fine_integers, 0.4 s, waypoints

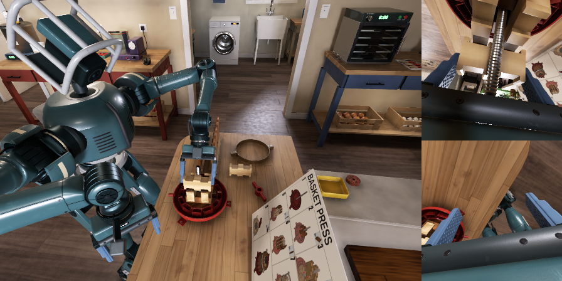R 385 -272 1003, 1 1 -100, -57 -82 -1, 106. L 421 6 947, 17 -62 -77, 96 27 0, 95. Base. Camera 665 -440 1504, -31 73 -61, 93 38 -2
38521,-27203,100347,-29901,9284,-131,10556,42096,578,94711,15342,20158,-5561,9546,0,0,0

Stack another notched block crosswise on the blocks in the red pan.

38494,-27203,100330,-29901,9284,-132,10556,42076,638,93698,15339,20163,-5556,8200,-18,-2,0
